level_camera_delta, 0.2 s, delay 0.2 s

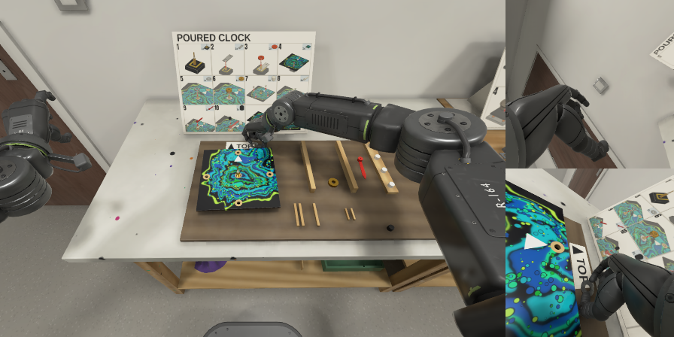R 6 488 503, 0 100 0, -78 0 63, 11, tips 14 22 91, 14 55 92, 5 37 54, -8 34 49, -18 33 44. L -405 282 376, -28 57 77, 20 82 -54, 45, tips 13 0 102, 13 -79 103, 5 -37 62, -8 -34 55, -18 -33 51. Base. Head 0 50. Camera 498, 0 77 64, 100 0 0

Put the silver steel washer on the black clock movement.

R499472500500500500489t500505498i501494498m500501499r500501499l500501499 L500500501500500500499t501499500i500500500m500500501r500500500l500500500 B500500500 E500500
